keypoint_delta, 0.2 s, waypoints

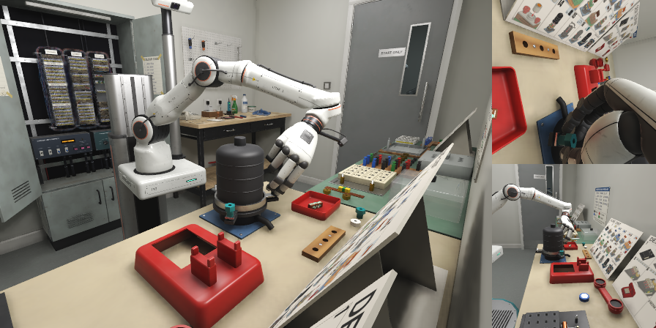R 89 274 703, -56 82 14, -22 1 -97, 19, tips 21 47 176, 35 87 179, 9 88 178, -13 58 83, -31 57 76. Base. Camera 361, 0 29 96, 100 -1 0

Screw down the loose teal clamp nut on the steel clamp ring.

R500500501499499504497499495t500499500i500501500m500501500r500500501l500500501 B500500500
